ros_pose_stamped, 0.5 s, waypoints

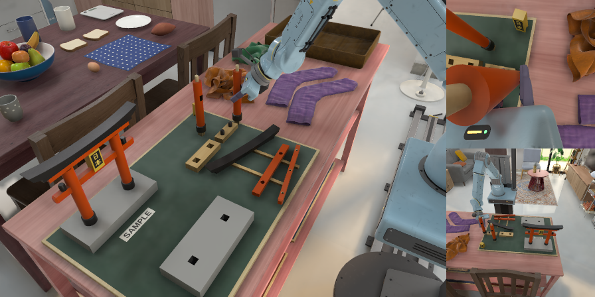R 667 -10 117, 67 24 -71, 33 -94 0, 24. Base. Camera 232 748 660, 41 -63 -66, -85 -52 -3
pose: {position: {x: 0.6674, y: -0.0097, z: 0.1167}, orientation: {x: -0.911, y: -0.154, z: -0.377, w: 0.066}}
gripper: {position: 0.0237}
base: {forward: 0.0000, left: 0.0000, turn_left: 0.000}

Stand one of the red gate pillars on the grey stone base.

pose: {position: {x: 0.6493, y: 0.0449, z: 0.1689}, orientation: {x: -0.896, y: -0.220, z: -0.374, w: 0.094}}
gripper: {position: 0.0000}
base: {forward: 0.0000, left: -0.0002, turn_left: 0.000}
